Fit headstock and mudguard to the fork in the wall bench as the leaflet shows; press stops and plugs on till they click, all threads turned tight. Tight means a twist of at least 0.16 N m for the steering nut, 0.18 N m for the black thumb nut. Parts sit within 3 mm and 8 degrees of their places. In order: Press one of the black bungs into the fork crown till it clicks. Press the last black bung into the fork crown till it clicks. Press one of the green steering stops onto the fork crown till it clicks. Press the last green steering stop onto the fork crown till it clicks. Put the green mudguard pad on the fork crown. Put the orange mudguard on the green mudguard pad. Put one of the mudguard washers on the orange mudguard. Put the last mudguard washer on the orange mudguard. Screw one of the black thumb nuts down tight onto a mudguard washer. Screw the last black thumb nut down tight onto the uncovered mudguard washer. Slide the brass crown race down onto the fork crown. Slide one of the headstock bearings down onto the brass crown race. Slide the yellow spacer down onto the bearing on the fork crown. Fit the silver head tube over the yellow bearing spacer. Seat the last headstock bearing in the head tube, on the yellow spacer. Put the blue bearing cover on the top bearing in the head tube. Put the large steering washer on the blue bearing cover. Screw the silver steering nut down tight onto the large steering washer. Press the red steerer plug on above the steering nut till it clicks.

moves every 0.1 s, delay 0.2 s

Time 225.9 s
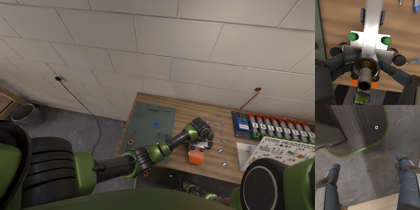C557 R553797228503600508537491593126t500425646i512574647m488574647e551655226 L572702310496600509598505482043t500530629i512472631m488468630e481649267

L497458499t500508509m500494509
L492446499500499500500t500506507i500494507m500497504
L476445499500493500500t500502502
L459452499499485499500
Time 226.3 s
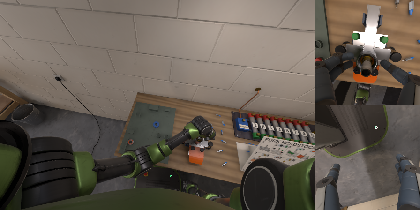C557 R553797228503600508537491593126t500425646i512574647m488574647e551655226 L572694310496600509598505482060t500538637i512462638m488461640e481649267

L442467499499479499500
L432479500499476499500
L427490499500475499500
L425496499500475499500
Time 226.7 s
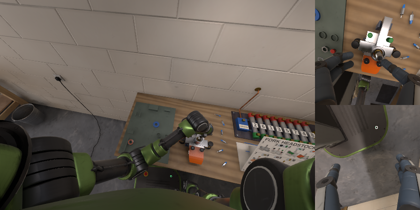C557 R553797228503600508537491593126t500425646i512574647m488574647e551655226 L563681310496600508600504493061t500539638i512462639m488462639e476651265

L425501499500475499500
L425505499499475499500
L425508500499475499500
L426510500499475499500
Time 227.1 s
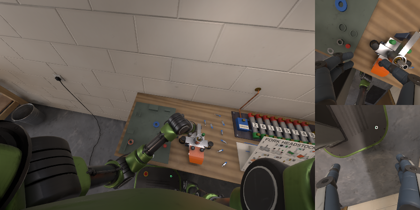C557 R553797228503600508537491593126t500425646i512574647m488574647e551655226 L538679310496600506597502523061t500539638i512462639m488462639e460656258

L426513500500475499500
L427514499500475499500
L427517499500474499500
L428518499500474499500
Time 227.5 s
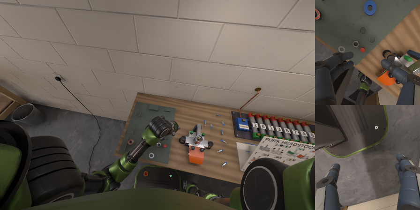C557 R554797228503600508537491593126t500425646i512574647m488574647e551655226 L515682311497600504588501547061t500539638i512462639m488462639e445657246

L429520499500475499500
L429522500500475499500
L430524500500475499500
L431526500500475499500
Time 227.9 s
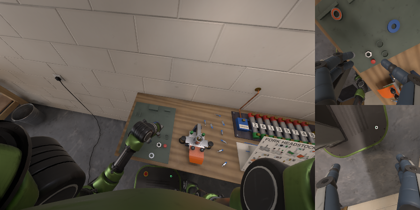C557 R554797229503600508537491593126t500425646i512574647m488574647e552655226 L494688311498600503572500569061t500539638i512462639m488462639e434654231

L433530499500475499500
L434534499500475499500
L437539500499475499500
L442543500499475500500
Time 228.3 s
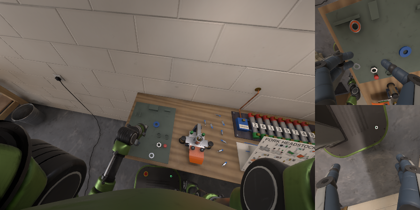C557 R554797229503600508537491593126t500425646i512574647m488574647e552655226 L473696311499600502552499586061t500539638i512462639m488462639e435649215

L455544500500478500500
L469542500500482500500
L483534500500488500500
L491525500
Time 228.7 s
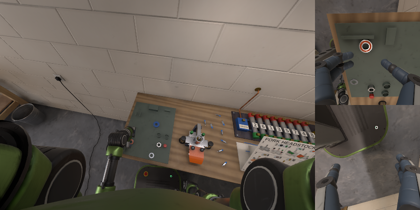C557 R554797229503600508537491593126t500425646i512574647m488574647e552655226 L456709311500600501528499596061t500539638i512462639m488462639e445647208

L496516500
L499510500
hold
hold
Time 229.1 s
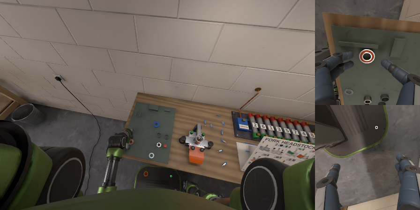C557 R554797229503600508537491593126t500425646i512574647m488574647e552655226 L453717311500600500521500598061t500539638i512462639m488462639e448647208

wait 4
L500500501
hold
hold
hold
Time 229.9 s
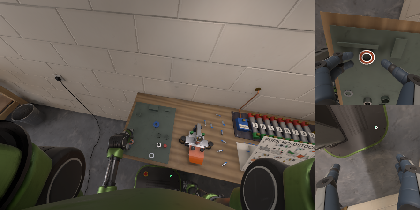C557 R554797229503600508537491593126t500425646i512574647m488574647e552655226 L453717311500600501521499598061t500539638i512462639m488462639e447647208

L500507499t500496494i500504494m500504494
L501513498500499500500t500495493i500505493m500505493
L501518498t500495493i500505493m500505493
L501519499t500497499i500502499m500502499
L500516500t500490497i500507498m500507498
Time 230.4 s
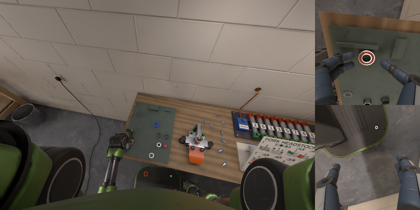C557 R554797229503600508537491593126t500425646i512574647m488574647e552655226 L453718311500600500521499598056t500537635i512464636m488464636e447647208

L500512500t500499499i500501499m500501499
L500507500t500501498m500500498
hold
hold
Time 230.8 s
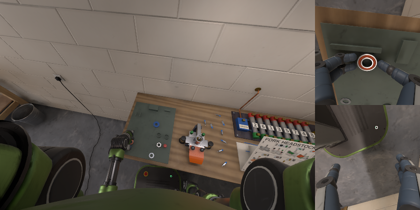C557 R554797229503600508537491593126t500425646i512574647m488574647e552655226 L453724310500600500520500598041t500529630i512470631m488471632e447648209

Lt500503501
Li500498500
hold
Lt500497501i500504500m500504500
Lt500496500m500505500
Lt500495500
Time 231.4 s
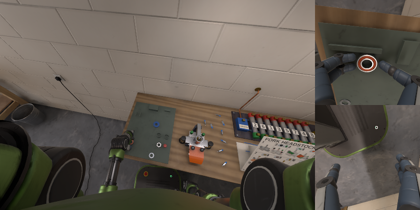C557 R554797229503600508537491593126t500425646i512574647m488574647e552655227 L453725311500600501520499598047t500532629i512468631m488468631e447648209

Lt500495500i500505500m500505500
Lt500495500i500505500m500505500
Lt500495500i500505500m500505500
Lt500499499i500501499m500501499
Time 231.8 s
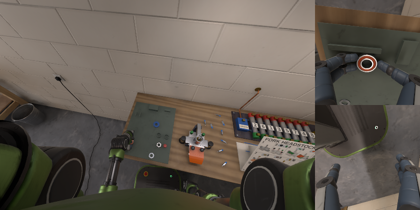C557 R554797229503600508537491593126t500425646i512574647m488574647e552655226 L453725311500600501520499598037t500528629i512473631m488474631e447648209

Lt500495498i500502499m500502499
Lt500492496i500504497m500504497
Li500505498m500505498
Lt500492497i500506498m500506498
L500496500t500493498
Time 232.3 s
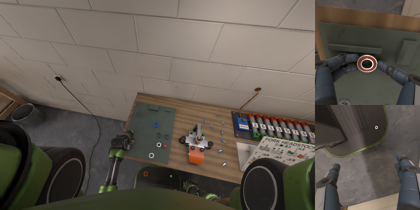C557 R554797229503600508537491593126t500425646i512574647m488574647e552655226 L453725311500600501520499598035t500527629i512474630m488475630e447648209

L500492500
L502486500500502500500
L506482500500505500500
L514477500500509500500
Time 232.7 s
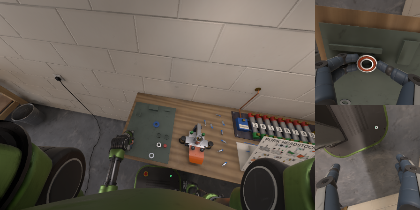C557 R554797229503600508537491593126t500425646i512574647m488574647e552655226 L453724310500600500520500598034t500526628i512474630m488475630e447648209

L524474500500513500500
L538469500500518500500
L551467500500521500500
L560466499500524500500
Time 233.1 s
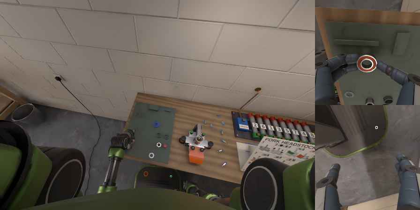C557 R554797229503600508537491593126t500425646i512574647m488574647e552655226 L456718310500600500527500596034t500526628i512474630m488475630e445647209

L565468499499525500500
L567470498499526500500
L569472499499526500500
L570474498500526500500
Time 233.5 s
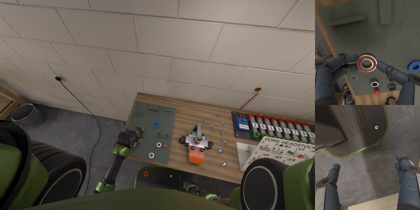C557 R554797229503600508537491593126t500425646i512574647m488574647e552655226 L472708310499600501548500587034t500526628i512474630m488475630e436649214

L571474499500526499500
L571475498500526499500
L571476499499526499500
L571478498499526500500
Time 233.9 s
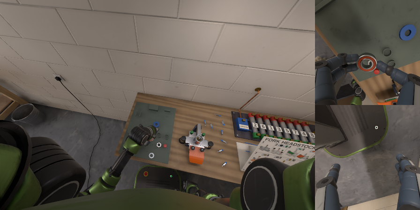C557 R554797229503600508537491593126t500425646i512574647m488574647e552655226 L493700310499600501570500571034t500526628i512475630m488475630e433653227

L572479499499526500500
L572479499500526499500
L572479499500526499500
L571480498499526499500
